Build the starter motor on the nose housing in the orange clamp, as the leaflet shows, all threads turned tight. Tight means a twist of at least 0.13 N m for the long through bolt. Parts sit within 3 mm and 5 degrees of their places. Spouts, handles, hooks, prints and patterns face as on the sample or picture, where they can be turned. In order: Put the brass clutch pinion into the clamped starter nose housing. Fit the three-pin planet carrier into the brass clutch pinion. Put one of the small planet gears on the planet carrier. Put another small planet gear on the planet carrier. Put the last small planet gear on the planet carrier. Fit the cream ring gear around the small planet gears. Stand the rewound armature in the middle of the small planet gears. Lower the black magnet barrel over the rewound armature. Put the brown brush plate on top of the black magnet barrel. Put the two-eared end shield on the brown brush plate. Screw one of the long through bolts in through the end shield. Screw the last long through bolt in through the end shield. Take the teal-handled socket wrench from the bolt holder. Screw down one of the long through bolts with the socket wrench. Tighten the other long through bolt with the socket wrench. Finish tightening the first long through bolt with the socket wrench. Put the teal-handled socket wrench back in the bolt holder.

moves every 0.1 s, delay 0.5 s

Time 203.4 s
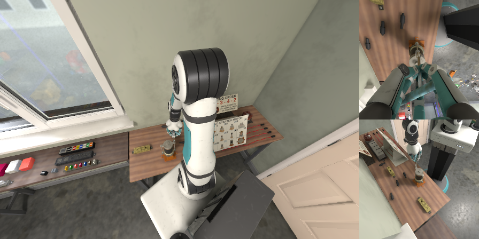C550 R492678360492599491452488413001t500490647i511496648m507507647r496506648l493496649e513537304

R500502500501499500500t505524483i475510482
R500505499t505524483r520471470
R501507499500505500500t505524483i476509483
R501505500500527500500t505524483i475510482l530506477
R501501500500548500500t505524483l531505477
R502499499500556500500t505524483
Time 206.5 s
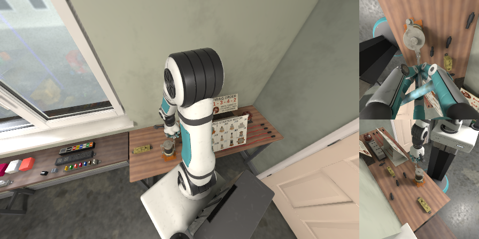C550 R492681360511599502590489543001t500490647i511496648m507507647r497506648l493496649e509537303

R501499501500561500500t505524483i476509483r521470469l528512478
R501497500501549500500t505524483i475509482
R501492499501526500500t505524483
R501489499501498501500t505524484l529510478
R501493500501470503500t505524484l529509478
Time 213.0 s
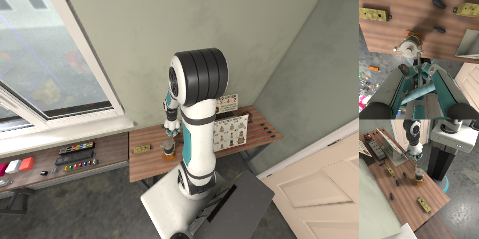C550 R490675360500600490593497464001t500490647i511495648m507506647r497506648l494497649e512536302

R489498497502446506500t505524483i475509482l531505477
R488499497502445506500t505524483i474509481r519469469l532512474
R487499496502444506500t505524483i475509483r520470469l528512478
R485499495502444506500t505524483
R484499495503444506500t505524483l529511477
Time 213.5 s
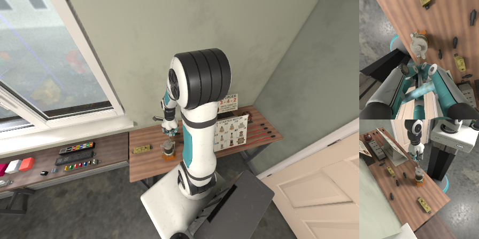C550 R486673358498600491581507558001t500490647i511495648m507506647r497506648l493497649e512536299

R485499496503444506500t505524483i474509481l529510477
R486499496503444506500t505524483l529509477
R487499496504445505500t505524483i475509482l529510477
R489499496504446505500t505524483l529509477
R490500496504446505500t505524483
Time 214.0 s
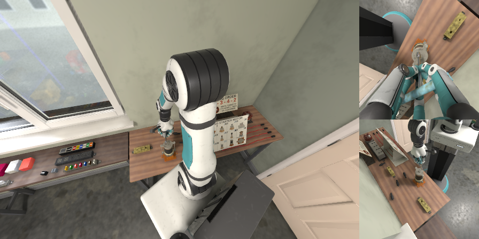C550 R478673356496600492492507599001t500490647i511495648m507506647r497506648l493497649e510536298

R491501497504446505500t505524483l530508477
R493502498504446505500t505524483
R495503499504448504500t505524483
R497504499505451504500t505524483l530507477
R498505499505453504500t505524483i476509483
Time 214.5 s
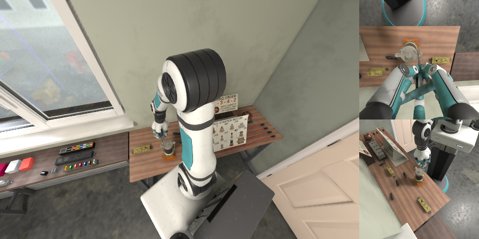C550 R471673354494600494411497545001t500490647i511495648m507506647r497505648l494497649e509536298

R500505499505455504500t505524483
R501503499504462503500t505524483i475509482r519470470
R501501499502478501500t505524483i474510481l531506477
Rt505524483i476509483m480474474
Rt505524483
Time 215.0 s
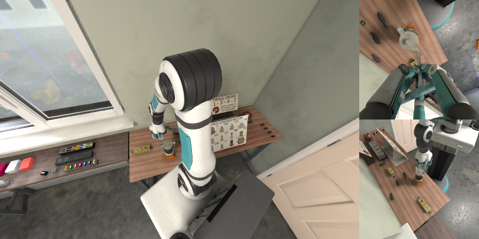C550 R468675354491599495411490455001t500490647i511495648m507506647r497505648l494497649e507536300

Rt505524483i474509481l531506476
Rt505524483m481473473r519469469l532512473
Rt505524483i475509482l528512477
Rt505524483
Rt505524483m481473474l529510477
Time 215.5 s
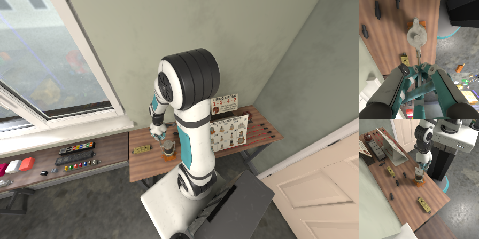C550 R467677353491599495433490426001t500490647i511495648m506506647r497506648l493496649e507536300

Rt505524483
Rt505524483l529509477
Rt505524483i474509482
Rt505524483i475509482
R502502500t505524483l530508477
R502504501t505524483
R501505500t505524483
R501505500t505524483l530508477
R501505499t505524483l530507477
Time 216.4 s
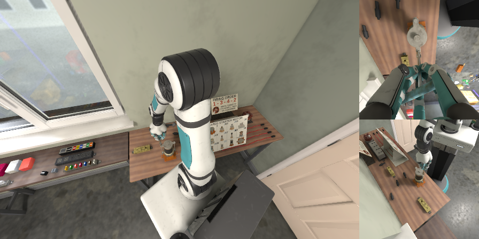C550 R467676353491599495433490427001t500490647i511495648m507506647r497506648l493497649e507536300

R501505500t505524483i476509483r519470470
Rt505524483m481474474
Rt505524483i475509482l531506477
Rt505524483l531505477
Rt505524483i476509483
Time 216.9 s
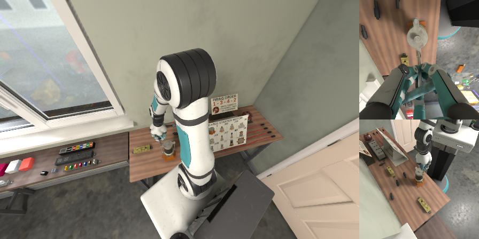C550 R467679354491599495433490427001t500490647i511495648m507506647r497505648l494496649e506537303

R502499499500502500500t505524483
R502499500500519501500t505524483i475509482l531505477
R502499500500539501500t505524483i474510481
R502499500500548500500t505525483i475509483m481473474r519469469l529512477
R502499499500547500500t505525483i476508483
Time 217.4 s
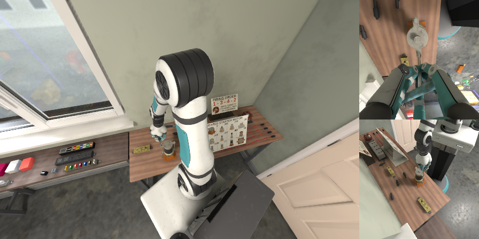C550 R467680354491599495433490427001t500490647i511495648m507506647r496505648l493496649e505537303

R502499499500545500500t505524483i475509482r520470469l529511477
R502499499500544500500t505524483
R501499500500542501500t505524483
R501499500500541501500t505524483i475509483l529510477
R502499499499541500500t505524483i475509482l529509477
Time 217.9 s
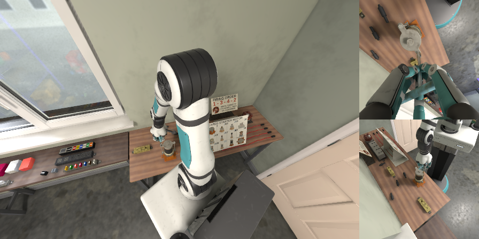C550 R468680354489599501402490480001t500490647i511495648m507506647r497505648l493497649e506537301

R502499499499541500500t505524483m481474474l530509477
R501499499500541500500t505524483
R501499499500541500500t505524483l530508477
R501499499500541501500t505524483
R501499499500541501500t505524483
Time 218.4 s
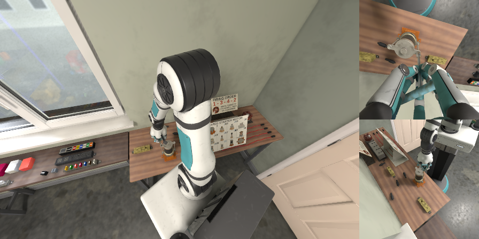C550 R468680354493599508417490554001t500490647i511495648m507506647r497505648l494497649e506536299

R501499499500543500500t505524483l530507477
R501499499500544500500t505524483r519470470
R501499500500545501500t505524483
R501500500500547501500t505524483l531506477
R500500499500550501500t505524483
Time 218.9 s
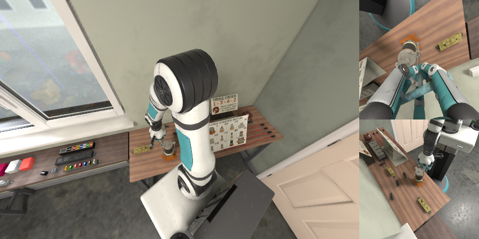C550 R468680354500599511476489597001t500490647i511495648m507506647r497505648l494497649e505536298

R500499499500553500500t505524483
R500499500500556500500t505525483i474510481r518470470l531506476
R500499500500558501500t505525483l531505476
R500499500500558501500t505524482i475509482
R501499500500559501500t505525483m481474475l531505476
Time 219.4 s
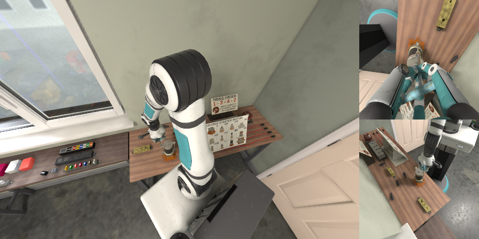C550 R468681353508599507557490581001t500490647i511495648m507506647r497506648l493496649e502537301

R501499501500559500500t505525483r519471471
R501499501500559500500t505525483i474509482m481474474r519469470l532512474
R500498501500554501500t505525483i475509483r519469469l528513477
R501493500500533501500t505525483
R501489499500506501500t505525483i475509482l529510477
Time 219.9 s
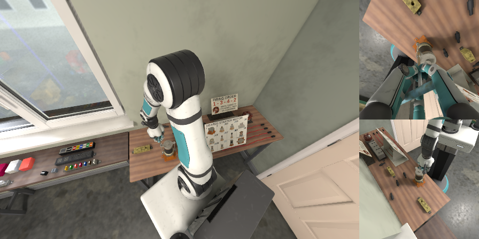C550 R468681353510599496599490490001t500490647i511495648m507506647r497505648l493497649e501539304

R501492499499478502500t505524483
R502497500499458504500t505524482i474509481l529509477
R501499500498449506500t505525482
R501499500498447506500t505525482
R502499500498447506500t505524483i476509483l529509477
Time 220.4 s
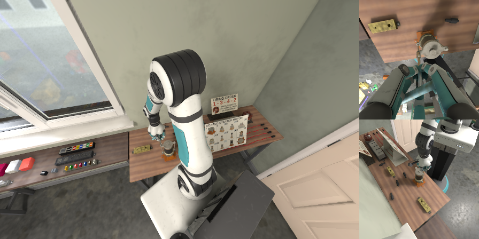C550 R468678353504599491569490428001t500490647i511495648m507506647r497505648l494497649e502538304

R502499500499448506500t505524483i475509483l530508477
R501499500499448506500t505524483i475509482
R501499500499447506500t505524482l530507477
R501499500499447506500t505524483r518469470
R501499500499448506500t505525483m481474475l530507477
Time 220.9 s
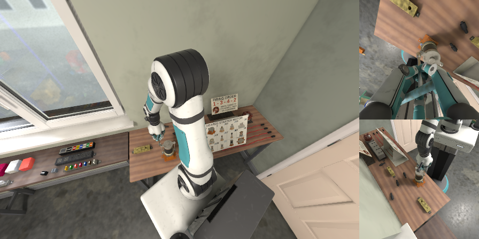C550 R468678353503599490600498508001t500490647i511495648m507506647r497506648l493497649e503538304

R502499500499448506500t505525483l531506477
R502499500500447506500t505524483
R501499499500447506500t505525482
R501499499500448506500t505525482r519470470l531506477
R501499500500448506500t505525482i474510481
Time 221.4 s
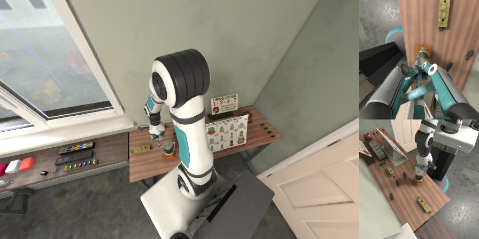C550 R467678353501600491550508586001t500490647i511495648m507506647r497505648l494497649e503538304

R502499500501447506500t505525482i474509481m481474474r518469469l532512473
R502499500501447506500t505525482i476508483m482473474r519470469l528513477
R501499499501448505500t505525483l529512477
R501499500501448505500t505525483i475509482l529511477
R501499500501447506500t505525482i474509481m481474474r518468469l532511473
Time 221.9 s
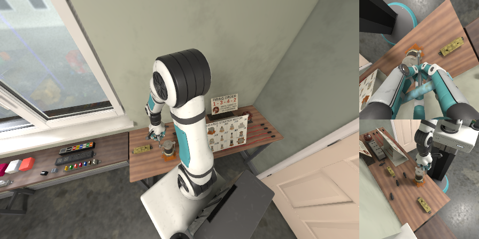C550 R467678353499600490457508590001t500490647i511495648m507506647r497505648l494496649e504538304

R502499500501448506500t505525482i476509483l529511477
R502499499501449506500t505525482
R501499499502449506500t505525483i475509482
R501499500502449505500t505525483i474509482l530509477
R501499500502450505500t505525482i475509482
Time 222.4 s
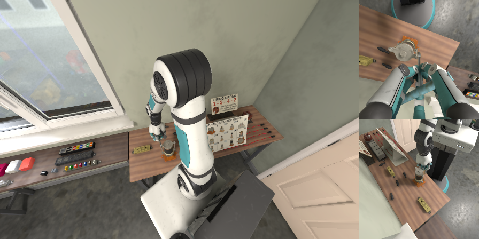C550 R467678353498600491401499515001t500490647i511495648m507506647r497505648l494497649e504538304

R501499500502450506500t505525482
R501499500502450506500t505525482m481474475l530509476
R501499500502456505500t505525483i475509483
R501499500502474503500t505525482
Rt505525482i475509482l530509476
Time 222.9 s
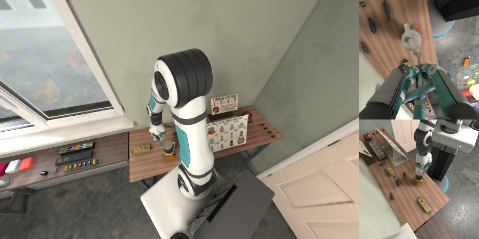C550 R467678353497599490430491429001t500490647i511495648m507506647r497505648l493497649e504538303

R502499499500499500500t505525482i474509481r518469470l530507476
Rt505525483i475509482m482474475r518468469l529511477
Rt505525483i475509483l529513477
R501500500t505525482i475509482l529511477
R501502499t505525482i474509481
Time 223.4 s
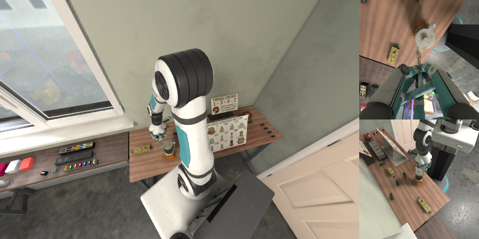C550 R467678353495599491483490402001t500490647i511495648m507506647r497506648l493497649e505537303

R501506499t505525482i474509482l529511476
R501507499500507500500t505525482i475509482r518469469
R501504500500528500500t505525482i474509482l530510476
R502500501500547500500t505525482l530509476
R503498500500554500500t505525483m481474475l532511474
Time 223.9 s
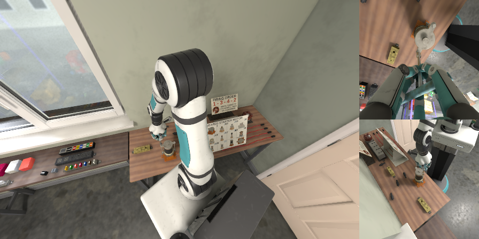C550 R467678353495599491483490402001t500490647i511495648m507506647r497505648l494497649e505538304

R503499500500553500500t505525482i476508483l529512477
R502499500500550501500t505525482i475509482l529511477
R502499500500548501500t505525483i474509482
R502499500500546500500t505525483l532511474
R502499499499544500500t505525483i476508484l529511477
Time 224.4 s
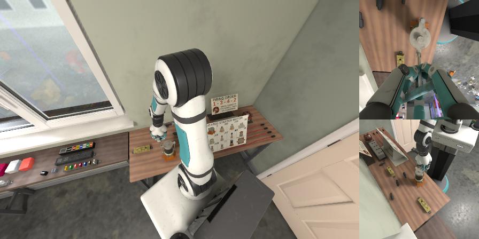C550 R468681353491599494432490427001t500490647i511495648m507506647r497505648l494497649e505537303

R501499499499543500500t505525482i476509483
R501499499500542500500t505525482i474509481r517468469
R502499499500541500500t505525482l529510476
R502499499500540500500t505525482i475509482
R501499499500540500500t505525482l530509476
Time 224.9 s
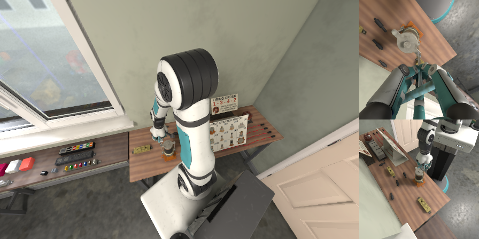C550 R468681354490599503401489505001t500490647i511495648m507506647r497506648l494497649e507536300

R501499499500541500500t505525482
R501499499499541501500t505525482i476509483
R501499499499541501500t505525482i475509482
R502499499500542500500t505525482i474509481l530508476
R501499499500543500500t505525482l531507476
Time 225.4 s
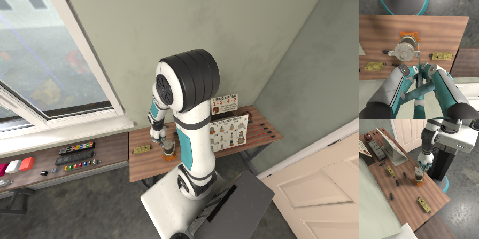C550 R468681354495599509431490572001t500490647i511495648m507506647r497505647l494497648e506536299

R501499499500545500500t505525482i476509483l529512476
R501499500500547500500t505525482m482474475
R501499499500548501500t505525482i475509482l529511476
R500499499500551501500t505525482l530510476
R500499499500554500500t505525482i474509482m481474475r516467469l532510474
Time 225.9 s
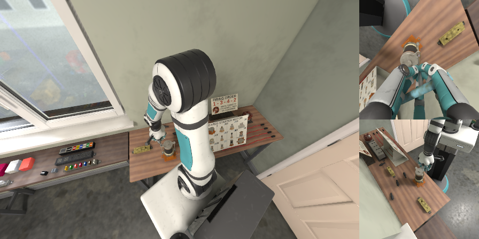C550 R469681353503599510500490599001t500490647i511495648m507506647r497506648l494497648e504536299

R500499500499557500500t505525482i476509483r517468469l529511476
R500499500500559500500t505525482
R501499500500560500500t505525482i475509482m482474475
R501499500500560500500t505525482i474509481r516467469l532511474
R501499500500560501500t505525482i474509482m481474475
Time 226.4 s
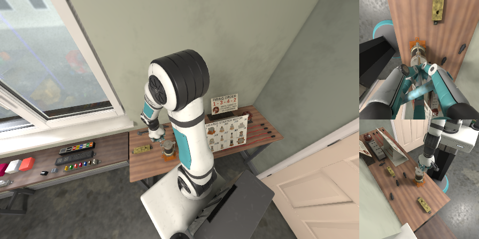C550 R468681353510599504579490560001t500490647i511495648m507506647r497505648l494497648e502538302

R501499501500559500500t505525482i476508484l529511477
R501495501500541500500t505525482
R501490500500515500500t505525482i474509481l532511474
R501490499500485502500t505525482l532511474
R501495499499462504500t505525482i475509483l529511476
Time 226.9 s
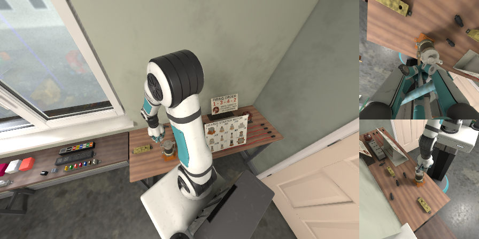C550 R468681352508599493590490457001t500490647i511495648m507506647r497506648l494497648e501539305

R501499500498458505500t505525482i476509483
R501499500498469504500t505525482i475509482m482474475l530511476
R502499500499479502500t505525482i474509482l532511474
R502499500500483502500t505525482i475509482l530510476
R501499500500484502500t505525482i476509483
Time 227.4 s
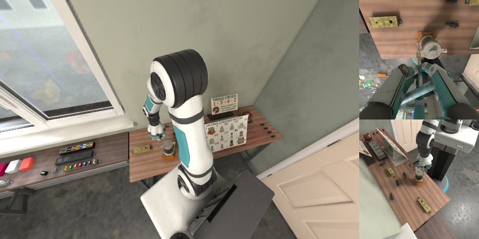C550 R468678353505599491585491449001t500490647i511495648m507506647r497506648l494497648e502538304

R501499500499484502500t505525482i475509483
R501499500499483502500t505525482i474509482l531511474
R501499500499475503500t505525482r515467469l532511474
R502499499499461504500t505525482i475509483r516467469l530511476
R502499499499452505500t505525482l530510476
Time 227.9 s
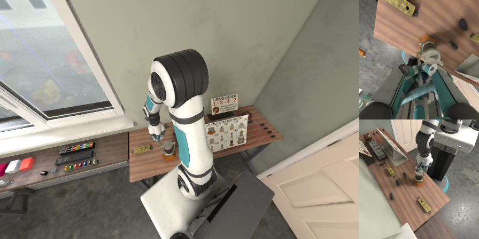C550 R468678353504600491599495490002t500490647i511495648m507506647r498506648l493497649e503538304

R501499500499448506500t505525482i474509481r515467469l531511474
R501499500498448506500t505525482i474509482
R502499500499448506500t504526481i472509480m479474473r517473475l532511474
R501499500499447506500t504526481i473509480m478475473
R501499500499447506500t505525482i476508484m480474474r516474477l529511477
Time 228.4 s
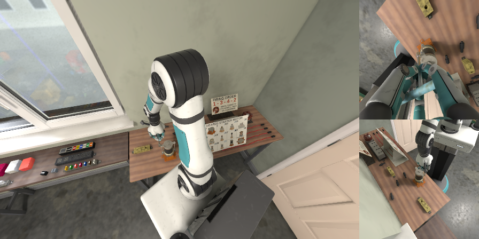C550 R468678353503600491589501546002t500490647i511495648m508506647r498506648l493497649e503538304

R501499500499448506500t505525482i476508483r516473476l529510477
R502499500500448506500t505525482i474509482l530509477
R502499499500447506500t505525482i474509481
R501499499500447506500t505525482m479474474l530508477
R501499500500447506500t505525481l530508476
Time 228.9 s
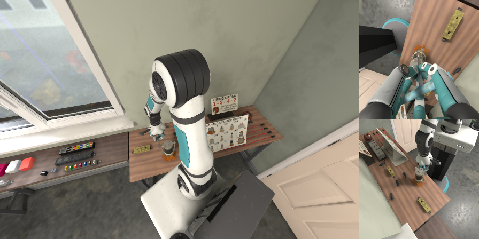C550 R468678353501600490511509599002t500490647i511495648m507506647r498506648l494499648e503538304

R501499500501448506500t505525482i475509482r516472475
R501499500501448506500t505525482
R502499499501449505500t505525482i474509481l530507476
R502499500501450505500t505525482m479474473
R501499500501450506500t505525482i475509483
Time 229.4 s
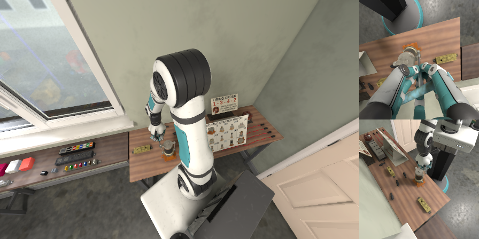C550 R468678353499600490424506565001t500490647i511495648m507507647r498506648l494498648e504538304

R501499500501449506500t505525482l530507476
R501499499502449506500t505525482i474509482m479475473
R501499500502450506500t505525482i474510481l531505476
R502499500502450505500t505525482i475509482
R502499500502450505500t505525482
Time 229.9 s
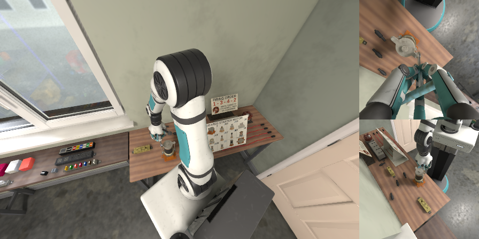C550 R467678353498600490403496477001t500491647i511496648m507507647r498506648l494498648e504538304

R501499499502454505500t505525482i474509481m479475474
R501499500501472504500t505525482i474510481l531505476
R501499500t505525482i475509483m478475474
R501499500500499500500t505525482
Rt505525482i475509482l531505476
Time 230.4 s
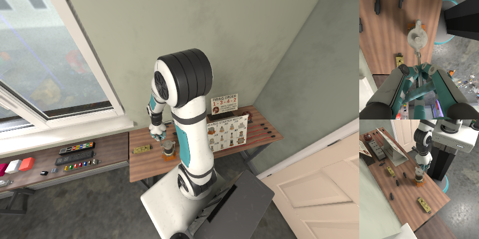C550 R468678353497599491461490409001t500490647i511496648m507507647r498506648l494498648e505538303

Rt505525482i474510481r516472474l531504476
Rt505525482
R501501499500499500500t505525482
R501503500t505525482i475509482
R501505500t505525482i474510481r517472474
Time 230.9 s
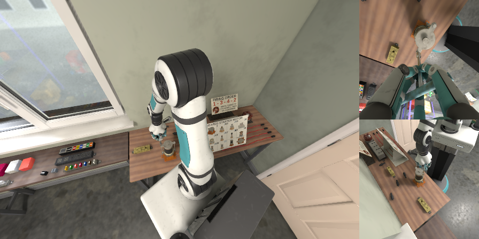C550 R467678353496599490485490402001t500490647i511496648m507507647r498506648l494498648e505538303

R501506500500506500500t505525482l532503476
R502504500500527500500t505525482i474509482r517471473l532510474
R502501500500548500500t505525482i475509483l529511476
R502499500500555500500t505525482i475509482
R503499500500554500500t505524482l530509476
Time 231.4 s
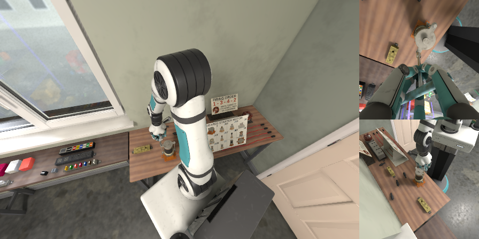C550 R467680353496599490486490402002t500490647i511496648m507507647r498506648l493498648e504538305

R502499500500552501500t505524483
R502499500500550501500t505524483
R502499500499547500500t505524482r517470472
R502499499499544500500t505524482l531508476
R502499499500543500500t505524482m478476474
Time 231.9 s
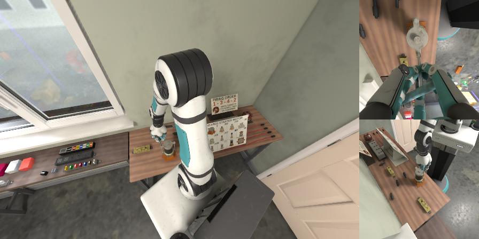C550 R467681354491599496421490439001t500491647i511496648m507507647r498506648l494498648e505537303

R502499499500542500500t505524483
R502499499500541500500t505524482
R502499499500541500500t505524482m477476474l531508475
R501499499500541500500t505524482
R501499499500540501500t505524483
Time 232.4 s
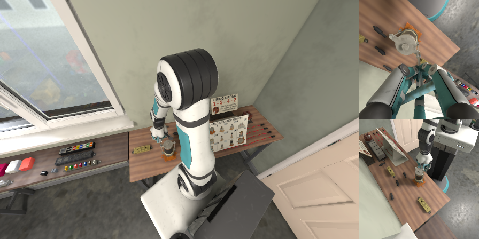C550 R468681354490599504403490520001t500491646i511496648m507507647r498506648l494498648e506536300

R501499499500540501500t505524483l531507475
R502499499499541500500t505524483
R501499499499543500500t505524483
R501499499500544500500t505524483
R501499499500545500500t505524482
